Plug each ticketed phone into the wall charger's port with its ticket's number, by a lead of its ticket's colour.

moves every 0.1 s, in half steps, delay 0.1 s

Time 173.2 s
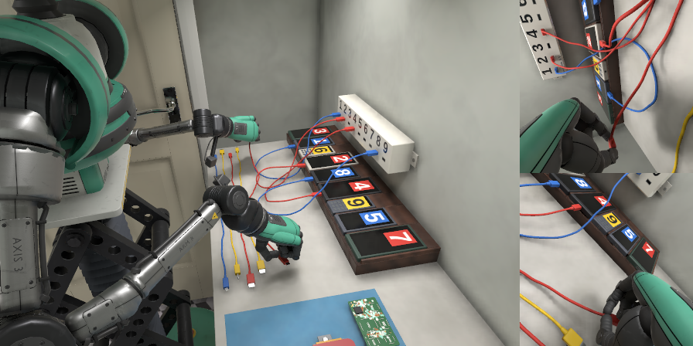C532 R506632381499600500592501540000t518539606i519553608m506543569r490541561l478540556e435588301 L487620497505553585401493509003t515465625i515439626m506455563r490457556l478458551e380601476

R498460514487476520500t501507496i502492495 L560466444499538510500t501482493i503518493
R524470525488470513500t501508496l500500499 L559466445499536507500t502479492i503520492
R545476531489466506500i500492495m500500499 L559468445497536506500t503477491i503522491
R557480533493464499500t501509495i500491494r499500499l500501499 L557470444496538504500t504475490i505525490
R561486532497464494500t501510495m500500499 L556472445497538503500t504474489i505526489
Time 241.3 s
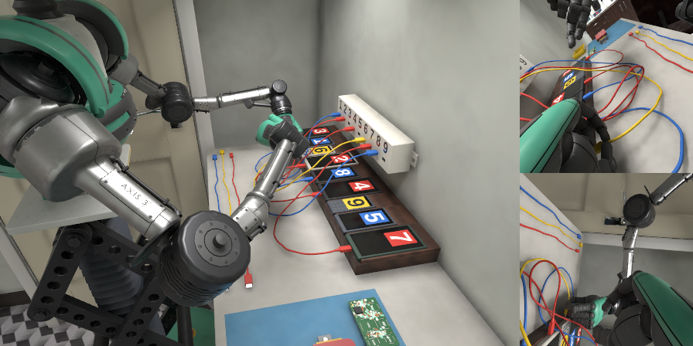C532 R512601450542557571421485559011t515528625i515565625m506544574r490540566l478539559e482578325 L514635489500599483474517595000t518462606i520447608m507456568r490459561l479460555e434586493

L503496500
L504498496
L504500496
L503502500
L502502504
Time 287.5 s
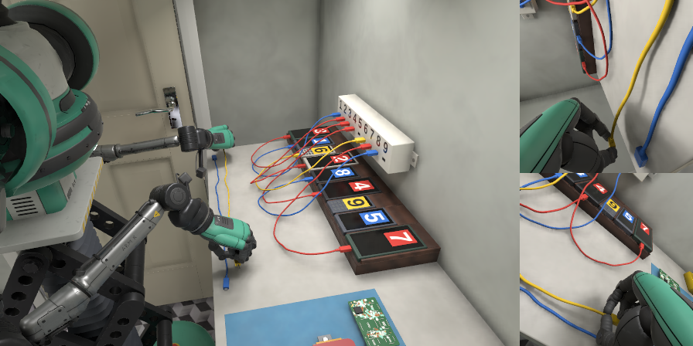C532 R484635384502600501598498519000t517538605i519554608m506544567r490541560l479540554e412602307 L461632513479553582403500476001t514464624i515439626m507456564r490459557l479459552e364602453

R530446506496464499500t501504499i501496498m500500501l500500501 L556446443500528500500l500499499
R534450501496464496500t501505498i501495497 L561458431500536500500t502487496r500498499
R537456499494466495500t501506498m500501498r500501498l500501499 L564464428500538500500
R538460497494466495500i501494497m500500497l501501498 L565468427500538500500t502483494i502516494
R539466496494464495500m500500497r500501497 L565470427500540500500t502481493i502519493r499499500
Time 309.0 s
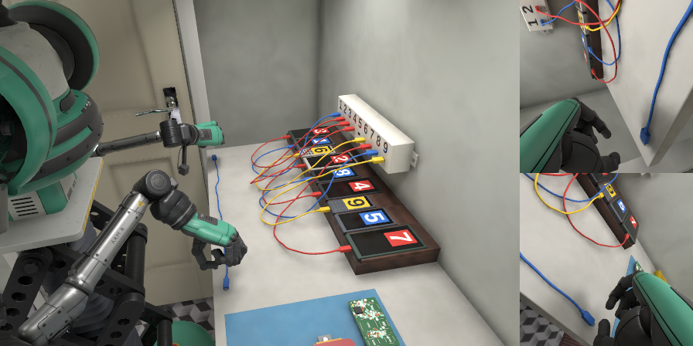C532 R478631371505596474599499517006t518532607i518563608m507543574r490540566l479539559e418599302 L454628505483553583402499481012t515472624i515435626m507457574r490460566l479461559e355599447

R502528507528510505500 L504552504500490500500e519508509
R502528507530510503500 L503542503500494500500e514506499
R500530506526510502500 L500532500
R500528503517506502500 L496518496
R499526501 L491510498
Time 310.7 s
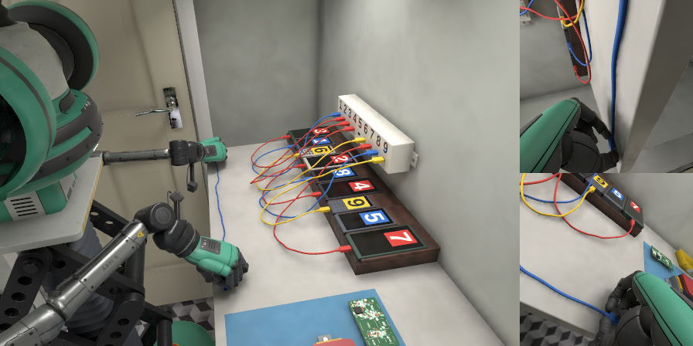C532 R478643374501600501600499506000t518536606i519559607m507543574r490540566l479539559e410596296 L453640505478553582403499474007t514468625i515436626m507456574r490460566l479461559e358600448

Rt500500499i500498499 Lt501494500i501507500
Rt501506496i501493496m500500498r500500498l500500498 Lt501495498i501506498
Rt501511494i502489494m500500497r500500497 Lt502486494i503515494m500500498r500500498l500500499
Rt501512494i502489495m500500497l501500497 Lt503477490i504524489m500500497r500500497l500500497
Rm500500497r500500497 Lt503475489i505527488m500500497
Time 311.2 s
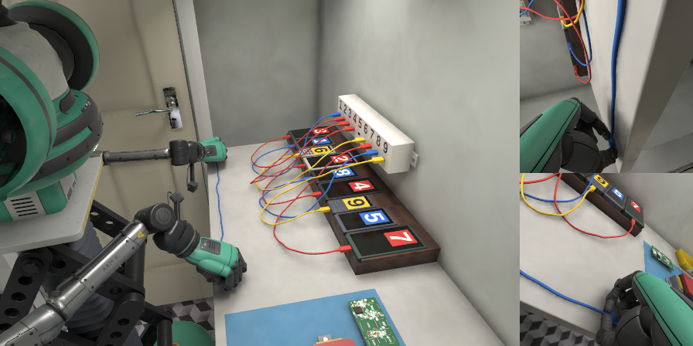C532 R478643374501600501600499506000t518539604i521554606m507543572r490540564l478539558e410596296 L454640505478553582403500474002t515464624i515438626m507456573r490460565l479461559e358600448

Rt501508496i499493496m500500497r500500497l501501498 Lt503476490i505526489m500500497r500500497l501500497
R501502499t501505498i501495498m500500497r500500497l500500498 Lm500500497r500500497
Rt501502500i501497500m500500497r500501498l500501498 Lm500500497l501499498
Rt501502500i500498500m500501499 Lm500500497r500500497l500500498
R503500500m500501501l500500501 L500500500
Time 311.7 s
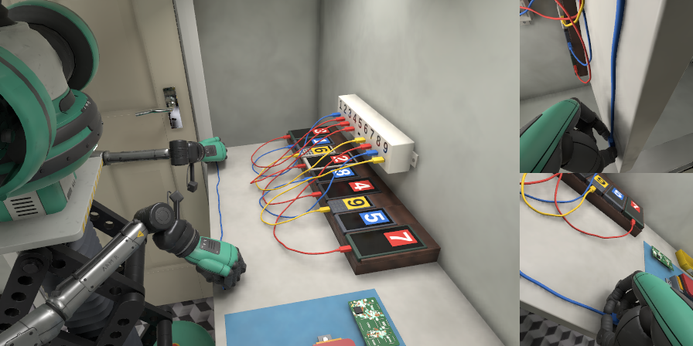C532 R478643374501600501600499506000t517538605i520554607m507543567r490540560l479540554e410596296 L453640505478553582403500474001t514463624i515438625m507456569r490460561l479460555e358600448

R506486503500498500500 L499486499500502500500m500500497r500499497l500500498
R516470504500494500500t501504499i501497499r500501501 L503466497500508500500
R537456510500486500500t501505498i501496498 L511444494500520500500t502483494i503519493m500500497r500499498l500499498
R557452518500480500500i501495497r500501500 L521434489500530500500t501490497i502513496m500500497r499499498
R566452523499472499500t501506497i501494497m500500498r500501498l501501498 L536438479500536500500l500499499
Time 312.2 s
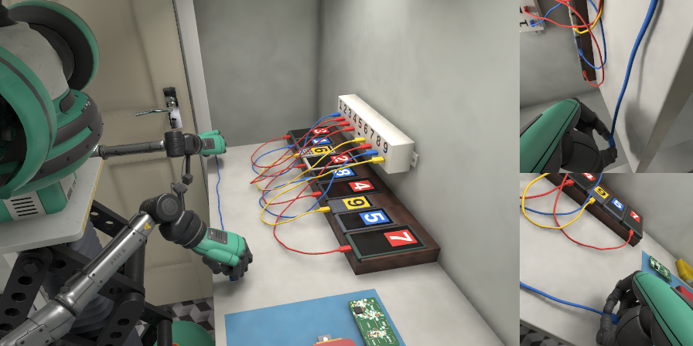C532 R483636375501600501599499513000t518539606i519554608m507544569r490541561l478540555e414597297 L455632504486553584401499484002t514464624i515439625m507456565r490459557l479460552e355599451

R563454523499468499500m500500497r500500497 L550448473500538500500m500499498r500499499l500499499
R557462520499464499500r500501497 L562454465500540500500t502487496i502514496r500498499
R549468518499464499500m500500497r500501497l500500498 L568460462500540500500t502484495i503516495
R539472517499464499500t501507497i501493496 L569464460500538500500t502482493i503519493
R533476514500464497500t501507496m500501498l500501498 L571466459500538500500t503479492i504521492
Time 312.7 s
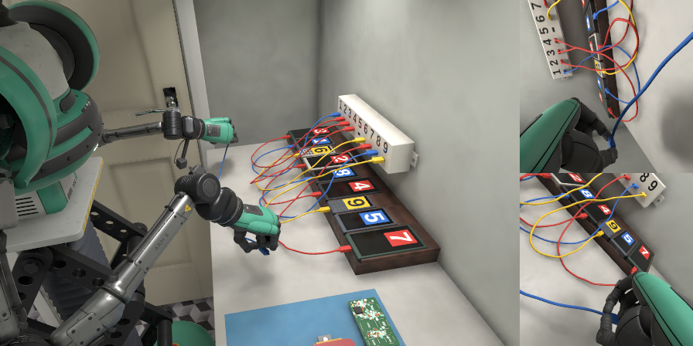C532 R498626380502600499591498542000t518539606i520554608m507544565r490542557l479541552e431596298 L471619495516553583402499519003t514464624i516439626m507455562r490457556l478459551e356595464

R530478514500462497500 L571466459500540500500t503477491i504523490
R530482514499462499500t501509495i501491494r499501499l500501499 L572468460500540500500t503475490i504526489
R530484514499464499500m500500499 L572470460499540499500i504526489
R529488516500464497500i501490494 L573470459497540500500t504475490
R527490514500464497500t501511494i500489493 L572470460499540501500
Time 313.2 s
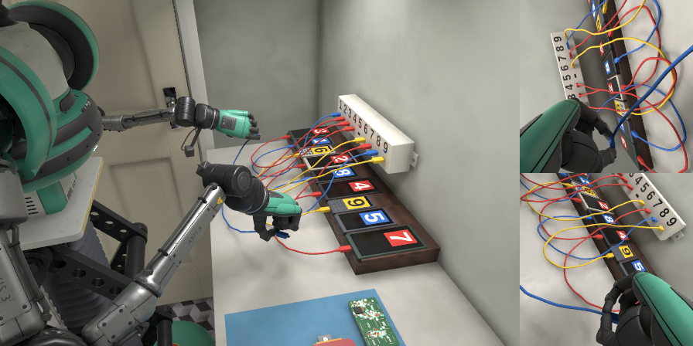C532 R506621384505600499571498571000t518540606i521554608m507545563r490543556l478542551e443591297 L492611484544553573415498552002t513464624i517439626m507455562r490457556l478459551e368592480

R529492513499464499500i501489493 L574470462500540500500
R530494514499462499500t502513493i502487492 L574474462499540499500
R530496514498462496500t502513492i501487491 L574474462497540500500
R527498514500464497500 L575474463497540500500
R527502514499464499500t502514492i502486491 L575476463499540499500
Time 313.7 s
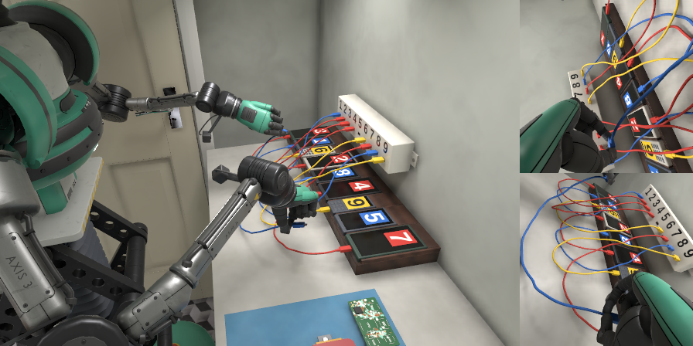C532 R514619388508600499542498590000t517540606i520554608m507545563r490543556l478542551e453587298 L512603473566554553439498579002t513464624i515439626m507455562r490457556l478459551e386584494

R532506516500464500500 L575476463499540499500
R532512519501464501500 L575478463500540500500e581464512
R535520524504464504500 L582482467499538501500e586470498
R535530530506466508500 L588486470497536500500e590478485
R537540534508472515500 L587496480499528499500
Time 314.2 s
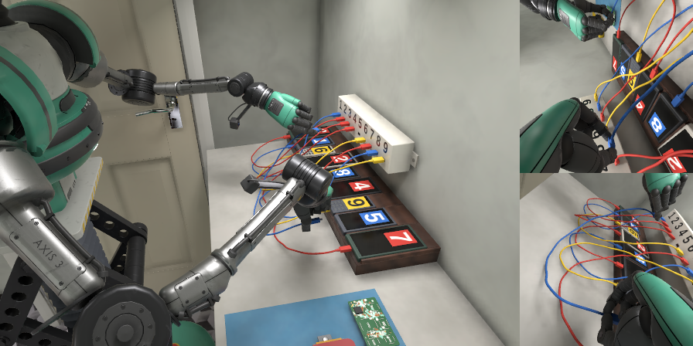C532 R523622394506600503511497599000t517540606i519554609m507545563r490543556l478542551e462585306 L533598462580554527469498595002t514464624i515439626m507455562r490457556l478459551e407575498

R534548534509478519500 L579508488500520500500
R525544532509486517500 L568516497500512500500
R516538523506492514500 L552518502t506475489i505525489
R508522512503498508500 L528512502
Lt505478491i504522491
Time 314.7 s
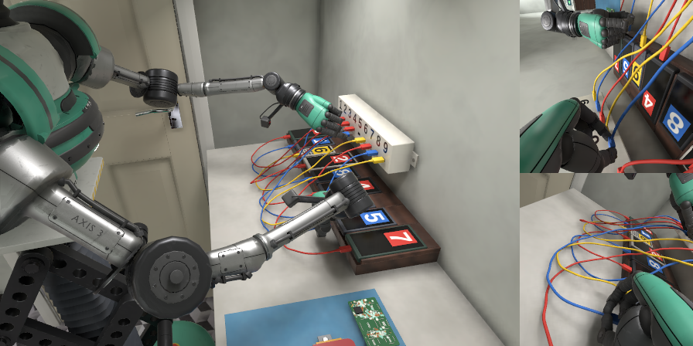C532 R530633402490599509496490599000t517540606i519554609m507545563r490543556l478542551e470583324 L551601460582554516482499598002t515464624i515439626m507455562r490457556l478459551e426574489

Lt503481493i503520492
R499498499500500500500 L497500500t501489497i502512496l500499500
hold
hold
hold
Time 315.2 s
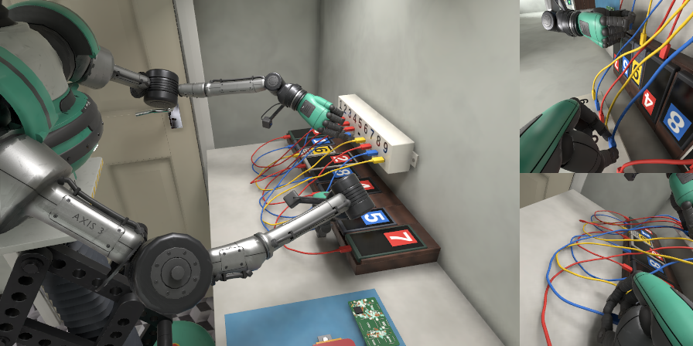C532 R530633402490599510497490599000t517540606i519554609m507545563r490543556l478542551e470583326 L551601460583554516482499598003t516465625i515439626m507455562r490457556l478458550e427574488

Lt501488496i501511497
Lt501490496i501509497
Lt501491497
Lt500492498i501509498m500500501l501501501
Lt500492498i501508498r500500501
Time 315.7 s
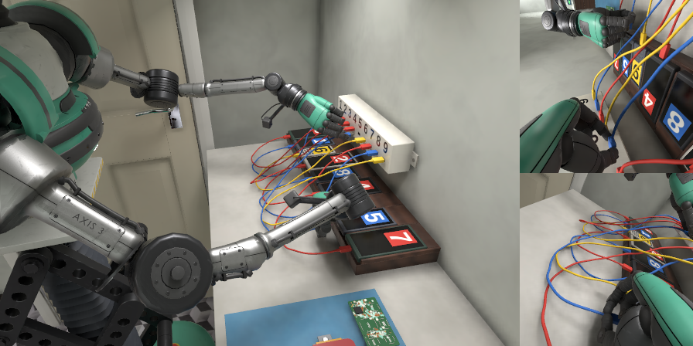C532 R530633402490599510497490599000t517540606i519554609m507545563r490543556l478542551e470583326 L551601460583554516482499598003t516465624i515439626m507455562r490457556l478458551e427574488

Lt500493498m500500502
Li501507498r500501501l500500501
Lr500501501
R501500499 L503500500500502500500m499501501
R507498501500500506500 L511500500500506503500r500500501l501501501
R511496502499500510500 L518500498499510504500m500500501
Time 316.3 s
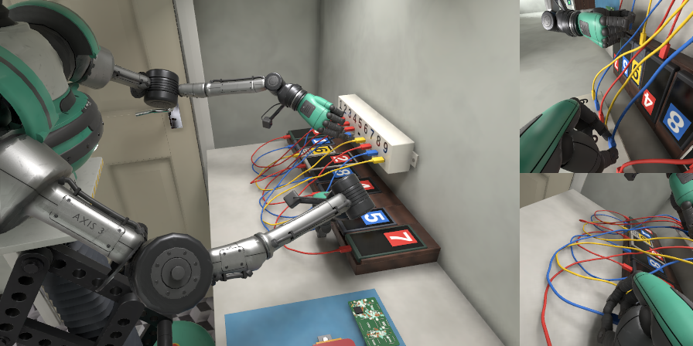C532 R530634402490599510497490599000t517540606i519554609m507545563r490543556l478542551e471583326 L551602460583554516482499598003t515465624i515438626m507455564r490458557l478458552e427574488

R514494502498500514500 L514498499m500500501
R513496501498498514500 L507494501
R510496498 L500494506
R503500497 L499498507
R499506499
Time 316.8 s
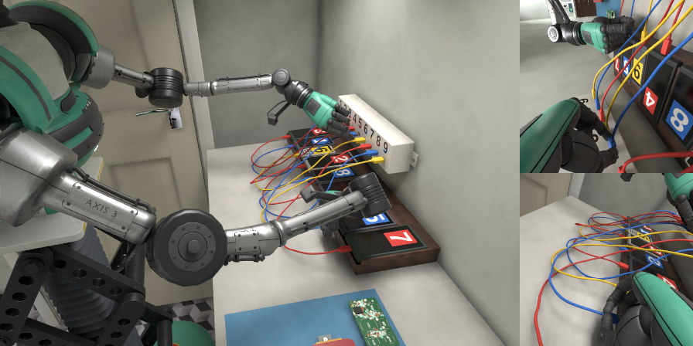C532 R533633402479597509497490599000t517540606i519554609m507545563r490543556l478542551e475579332 L554601460582556511487499599003t515465624i515438626m506456565r490458558l479459553e431572485

R500512503 L500504500
R500510506 L501504496
R502500507 L503502494
R501490501 L503496494
R501486496 L501494499
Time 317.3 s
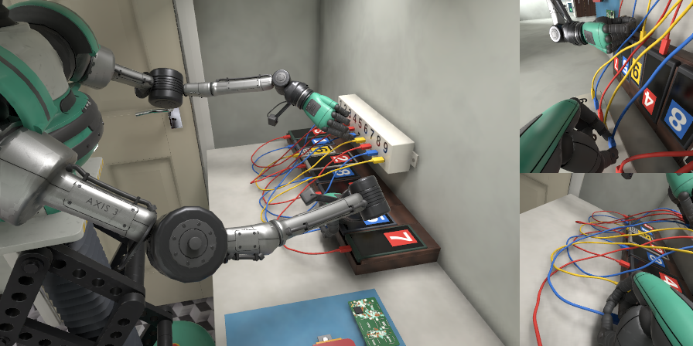C532 R533634403480598509497490599000t517540606i519554609m507545563r490543556l478542551e475579334 L555602460582556512487499599003t515465624i515438626m506456565r490458558l479460553e431573485

R501490493 L503496500500502500500
R503498494 L503498503500504500500
R503506500 L503500503t499494499m500500501
R503512506 L504500504500502500500
R502508507 L504500504500504500500
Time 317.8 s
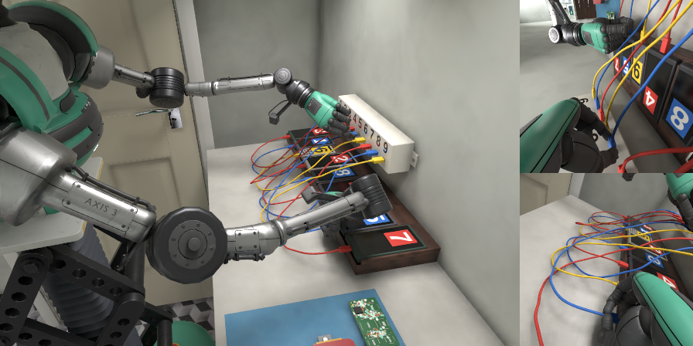C532 R533633402480598509497490599000t516540606i519554609m507545563r490543556l478542551e475578333 L555601460582556510488499599003t515465625i515439626m506456565r490458558l479459553e432572484

R503502506 L506502503t500492498i501507498
R509498502 L506502503t500491497i501508497m500500499
R514498502 Lt501489496i502510497m500499498r500500499l500499499
R518498501 Lt501488496i502511497
R523496502 Lt501487496i502512496m500499498r500499498
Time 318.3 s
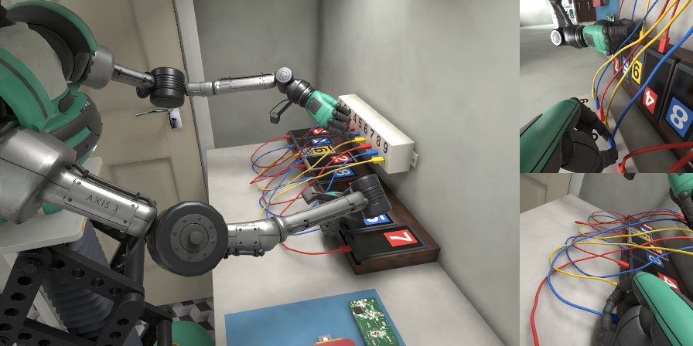C532 R533634403480598509497491599000t517539607i519553609m507545563r490543556l478542551e476578335 L555601461583556508490499600003t515465625i516439625m506456565r490458558l479459553e433572483

R527494500 Lt500492498i501509498
R527494500 Lt500494498i500507498
R523496499 Lm500501501r500501501l500500501
R520496499 Lm500501502
R510498498 Lt501493498r500501502
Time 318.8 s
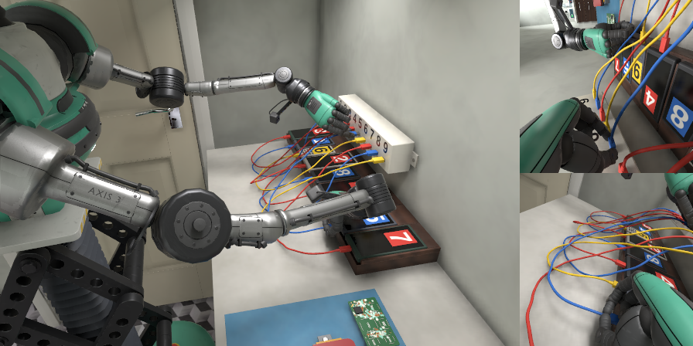C532 R535634403479597509496490599000t519539607i519553609m507545563r490543556l478542551e477575338 L555601461583556509490499600004t514466624i515439626m507455563r490457557l478459552e433572483

R500500497
R497500497
Lt500492498i501507498
Lt500490497i502508497r499499499
Lt500489497i502510497m500499499r499499498l501500499
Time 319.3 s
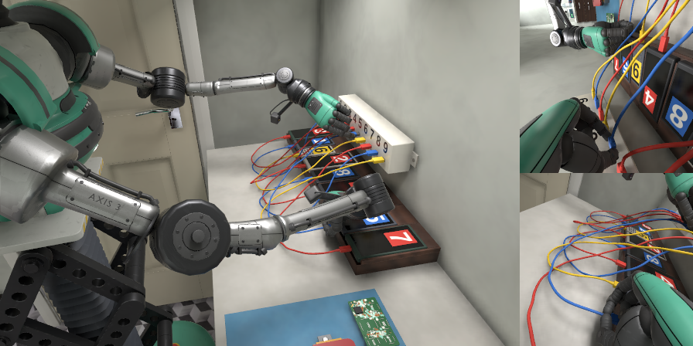C532 R535633403480598509497490599000t518540607i519553609m507545563r490543556l478542551e476577335 L556601461582556509490499600003t515466624i515439626m507456565r490458559l478459553e433572484

Lt500487496i501511496m500499498
Lt500486496i501512496l500500499
R501500499 Li502513496r500500499
R503500497
Ll500500499
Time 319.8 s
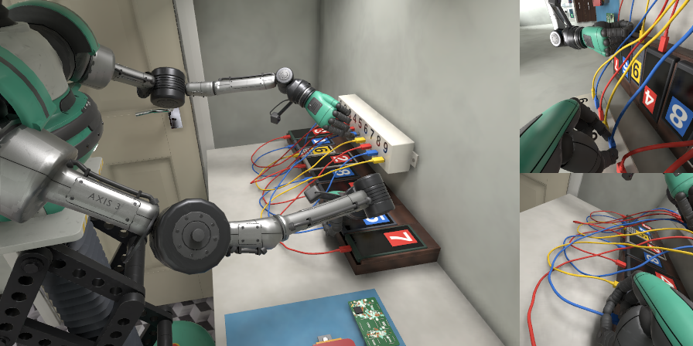C532 R534633403480598509497490599000t518540607i519553609m507545563r490543556l478542551e476577335 L556601461582556509490499600003t515465624i516440625m507455563r490457557l478459552e433572484

hold
hold
Lt502480493i503519493l501500500
Lt503474490i504524490
L504500501500502500500t503474489
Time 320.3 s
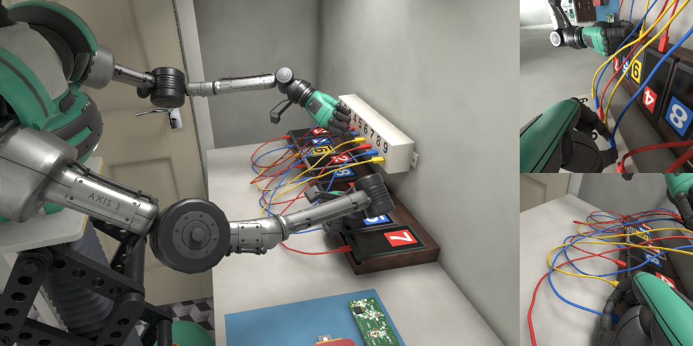C532 R534633402480598509497491599000t518540607i519553609m507545563r490543556l478542551e476577335 L556601461583556509490499600003t515465624i517440625m507455563r490457556l478459551e433572484

L506500503500504500500i504524489
L508500500
L510502498
L511502500
L513502501
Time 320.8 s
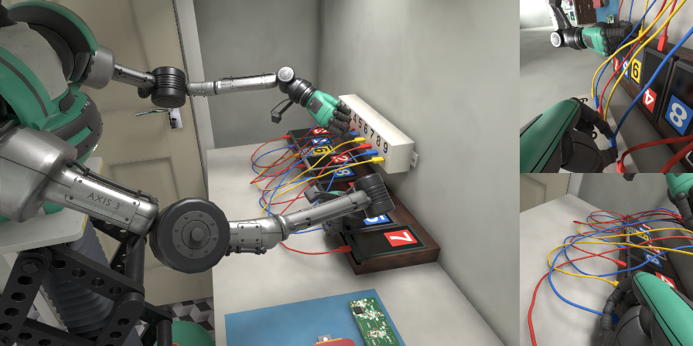C532 R534633402480598509497491599000t517540607i519553609m507545563r490543556l478542551e476577336 L556601461583556507492499600002t515464624i520440625m507455563r490457556l478459551e434572483

R503502500
hold
hold
Lt503471487i501529486
Lt504466484i502533483
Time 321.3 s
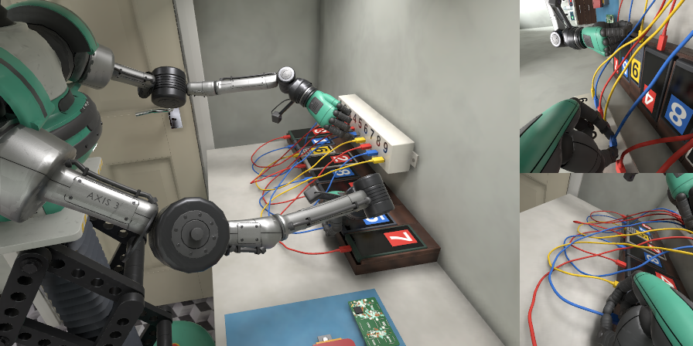C532 R534633402480598509497491599000t517540607i519553609m507545563r490543556l478542551e476577336 L556602461583556507492499600002t516464624i520440625m507455563r490457556l478459551e435571482

L513500501t505465482i503534482
L517502502
L519502504i506533483
L519502504
L520502505
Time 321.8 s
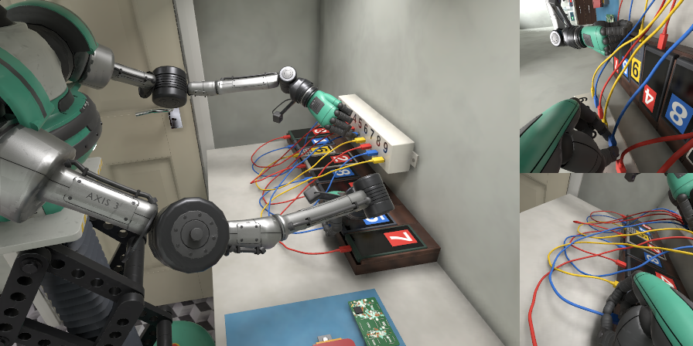C532 R534633402480598509497490599000t517540607i519553609m507545563r490543556l478542551e476577336 L557601461582556507492499600001t518463624i516439625m507455563r490457556l478459551e435571482

L523502505
L524504506
L524504506
hold
hold
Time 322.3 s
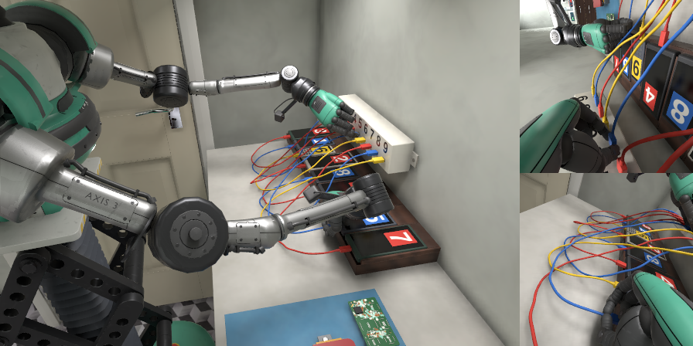C532 R534633402480598509497490599000t517540607i519553609m507545563r490543556l478542551e476577336 L558601462582556506493499600001t520463624i516439625m507455563r490457556l478459551e437570480

L513504504
L507504501
hold
L508504500
hold
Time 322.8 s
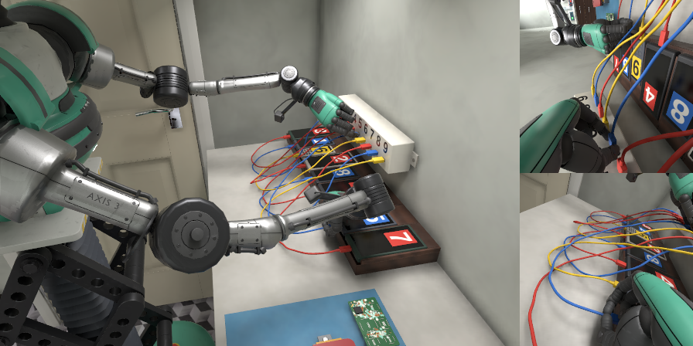C532 R534633402480598509497491599000t517540607i519553609m507545563r490543556l478542551e476577336 L558601461583556507492499600001t520463624i516439625m507455563r490457556l478459551e436571481

hold
L503502497500494500500
L495500493500488500500
hold
L497500497t500473488i505529487m500500499r500499499
L497500497t500477491i504524490l500499500
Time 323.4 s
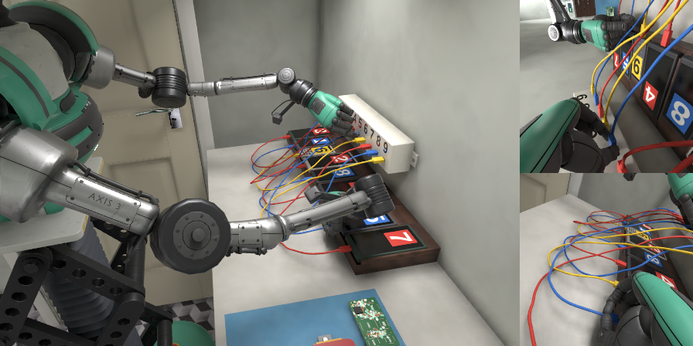C532 R534634402480598509497490599000t517540607i519553609m507545563r490543556l478542551e476577335 L557601461582556511487499599001t519463624i516439626m507455563r490457556l478459551e434572483

Lt499483494i503519493
Lt500478491i501523490
Lt501474489i500526488
Lt502476490i504524490
Lt502481493i504519493
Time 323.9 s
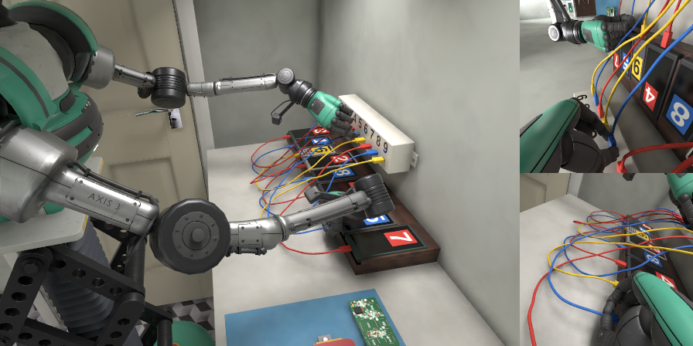C532 R534634402480598509497490599000t517540607i519553609m507545563r490543556l478542551e476577335 L557601461582556511487499599002t517464624i515439626m507455562r490457556l478458551e434572483

Lt501483494i500517494
Lt500477491i496522490
L497500497t502477491
Lt503483493i503516494
Lt503481493i503517494
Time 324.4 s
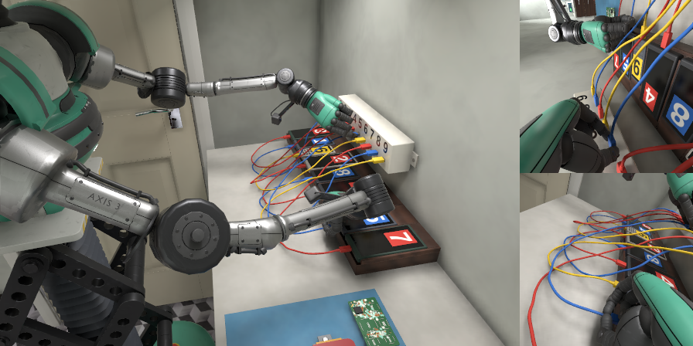C532 R534634402480598509497490599000t517540607i519553609m507545563r490543556l478542551e476577335 L557601461582556511487499599002t517464624i515439625m507455562r490457556l478458551e434572483

Lt503477491i504521492
Lt503474489i504525490
Lt504471486i505528487
Lt504468484i504532484
hold
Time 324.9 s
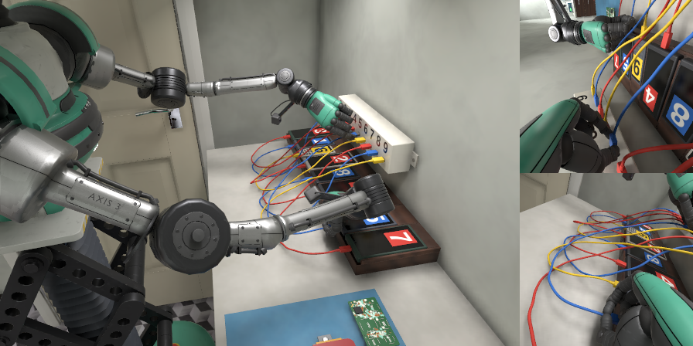C532 R534634402480598509497490599000t517540607i519553609m507545563r490543556l478542551e476577335 L557601461582556511487499599002t519463624i519439626m507455562r490457556l478458551e433572483

Lt502477490i504525490
Lt500485494i503517494
L501500501t499485494
hold
hold
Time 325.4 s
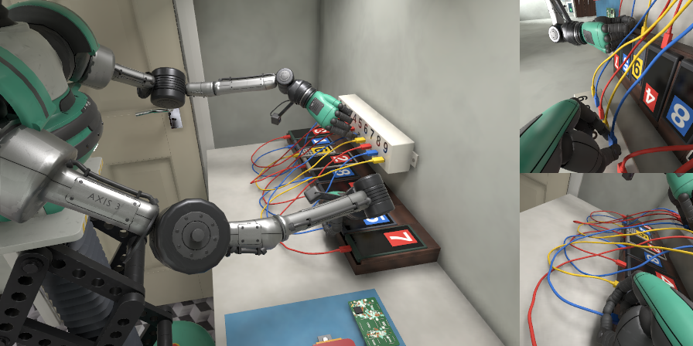C532 R534634402480598509497490599000t517540607i519553609m507545563r490543556l478542551e476577335 L557601461582556511487499599002t521463624i516438626m507455562r490457556l478458551e433572483

hold
hold
hold
hold
L497500500t497487496i502514495
L490500499t497489497i502512496
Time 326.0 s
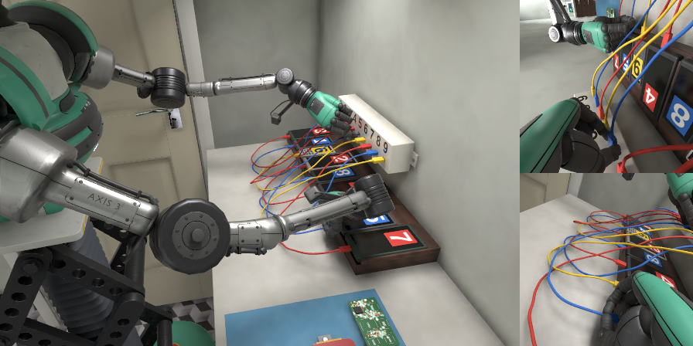C532 R534634402480598509497490599000t517540607i519553609m507545563r490543556l478542551e476577336 L557601461582556511487499599002t521463624i515438626m507455562r490457556l478458551e433572483

L486500498t497491497i501510497e486498515
L487500496t499491497i501509497
L491500498i501508498m500500501
Lt500492498r500500501l501501501
Li501508498r500501501
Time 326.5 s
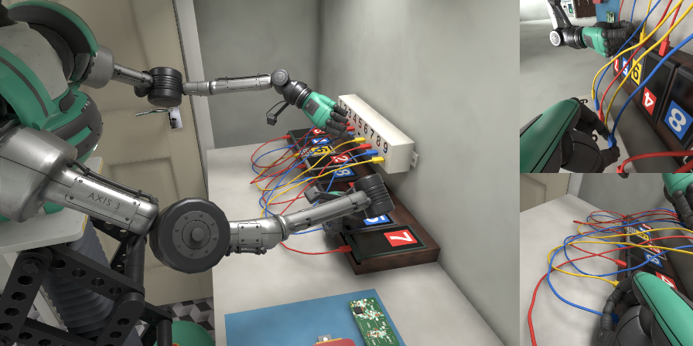C532 R534634402480598509497490599000t517540607i519553609m507545563r490543556l478542551e476577336 L554602460582556511487499599003t518464624i515438626m507455562r490457556l478458551e431572486

Lt500493498i501508498m500500502r500501501
Lr500501501
Ll500500501
Li501507498r500500501
Lm500501501
L504500498501500501500t500494498
L508500500506502505500
L511500500509504511500l501501501
